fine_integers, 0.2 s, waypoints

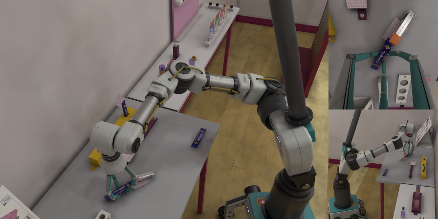R 730 109 26, 0 0 -100, -55 83 0, 36, tips 0 -24 201, 20 15 202, -20 15 201. Base. Camera 550 690 947, 1 -74 -68, -100 3 -4
72982,10882,2606,9040,-30061,-59,3629,0,-2403,20102,2014,1466,20153,-1996,1453,20145,0,0,0

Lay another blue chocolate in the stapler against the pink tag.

72912,10858,3597,9037,-30055,-51,4984,0,-3303,20002,2814,1766,20054,-2796,1753,20045,4,2,-1
